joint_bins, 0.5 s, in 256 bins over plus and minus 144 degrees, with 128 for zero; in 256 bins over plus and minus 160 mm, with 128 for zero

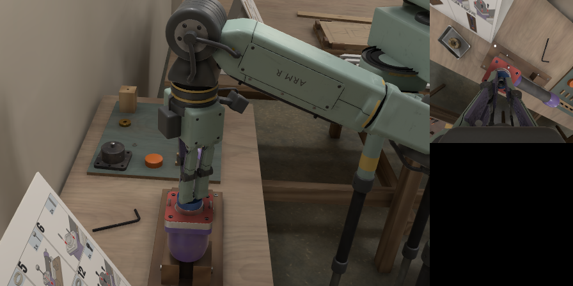R joints -69 109 70 92 70 108 140, 690 160 202, 0 0 -100, 18 -98 0, 13. Torso joints 580. Camera 898 758 666, -32 -79 -52, -94 34 6

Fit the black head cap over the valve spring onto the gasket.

128 128 128 128 128 128 128 56 128
